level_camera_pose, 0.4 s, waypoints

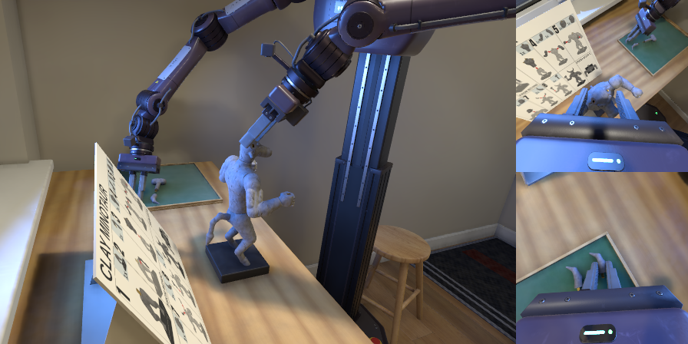R -319 451 907, 0 87 -49, -100 0 0, 14. L 3 182 661, -58 81 13, 31 7 95, 52. Base. Camera 474, 3 36 93, 100 -8 0
R420613477500587451400500500014 L501545415442581513531507595052 B500500500

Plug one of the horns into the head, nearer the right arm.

R420609477500587451400500501000 L498533412444580520525494597034
